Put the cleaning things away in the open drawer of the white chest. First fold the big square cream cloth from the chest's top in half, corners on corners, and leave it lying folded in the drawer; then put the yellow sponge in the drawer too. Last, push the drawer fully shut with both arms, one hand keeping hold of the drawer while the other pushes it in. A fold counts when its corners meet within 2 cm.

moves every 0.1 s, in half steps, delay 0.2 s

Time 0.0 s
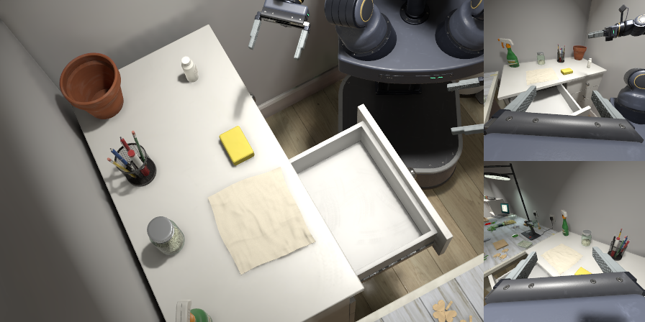C566 R467852470467525409406498533110e527834589 L572870432403525503504503600110e642817497

hold
R501514494504498505500 L491500492493498501500
R499536483511494511500 L477502477482498499500
R499554473518492519500 L463506466473496498500
R497566467520490522500 L454506458468494498500
R498570466521490524500 L453506453465494497500
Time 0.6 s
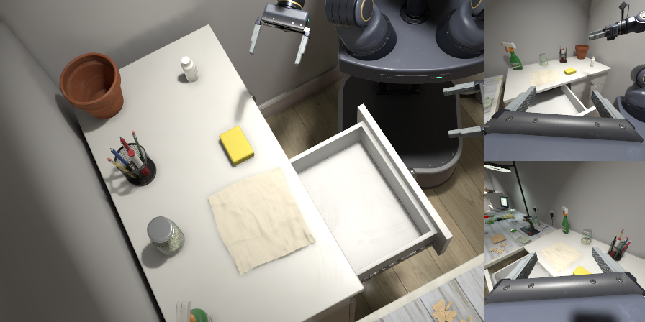C566 R467857467468529410405491530110e525832588 L569870429403526500503512599110e641817496

R498572466523490525500 L453506453463494499500
R500574464523490525500 L453506453463492499500
R501574463523490523500 L451506454463492496500
R502580460524490524500 L448506454463492496500
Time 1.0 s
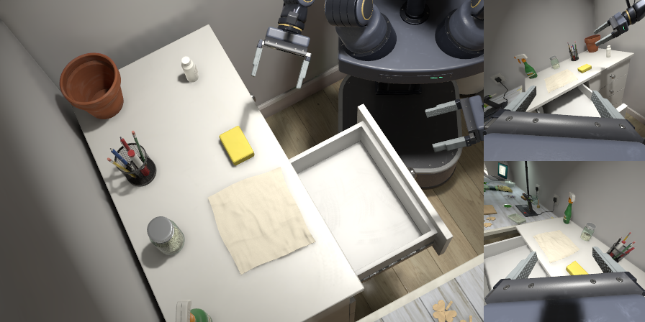C566 R466873459469538413407469520110e513825580 L558872418404525489499538592110e638819490

R502582458523490525500 L448506454463492496500
R504586453523488525500 L448508454463490496500
R507588451523488525500 L446508454465488494500
R508588448521490524500 L444512455465488492500
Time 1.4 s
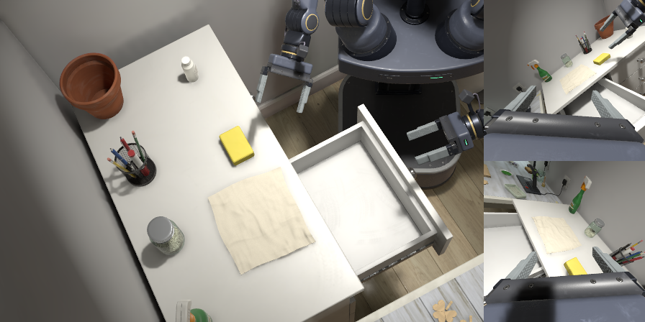C566 R466891449468547418414449505110e501817561 L546874408406524476496562578110e633821483

R509590450520490522500 L441512455464488490500
R509590450520490522500 L441516455466488489500
R510586449520492522500e449536364 L441518457467486488500
R512582450520492520500e462544374 L441524457470486485500e445522469
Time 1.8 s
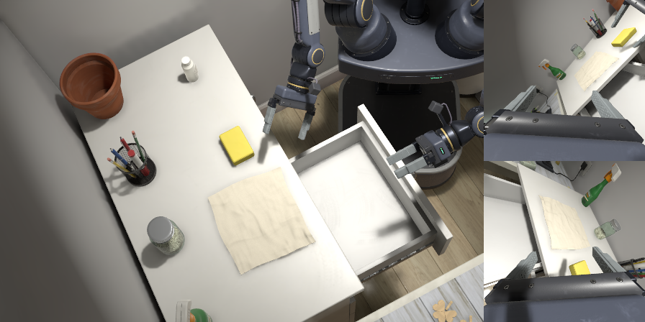C566 R468912438465554423425435488110e488814530 L533877397410521462495581558110e627825476

R511576456518492516500e476546386 L438530457472484481500e429520475
R510562464514492514500e491540408 L439538459474484477500e417520482
R509550473510494513500 L440546463476484473500
R505528483506498508500 L442552469482486471500
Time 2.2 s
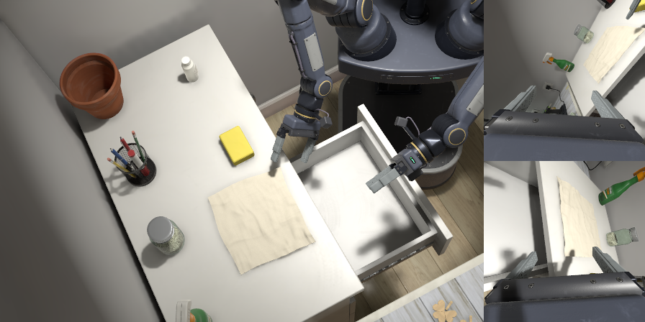C566 R470929427461559429436428474110e480823503 L519883387418523448501592539110e615830469

R503508495 L443558473488488469500
L448566480493492465500
L453570486497494464500
R501498502 L457574491501496463500
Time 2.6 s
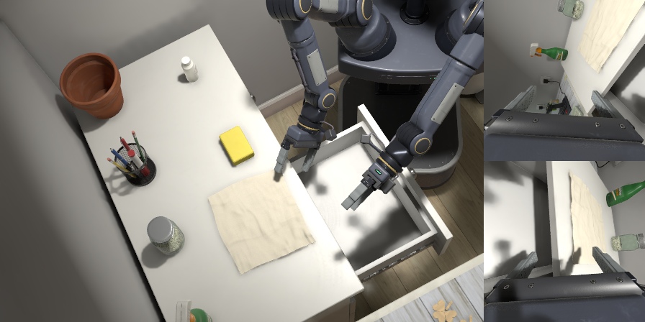C566 R470935423460560431440426470110e479828492 L506896380430534438520594529110e593835468

L460576498504500463500
L470574504508504465500
L473572508511506466500e492576455
L476568511512508467500e476574470
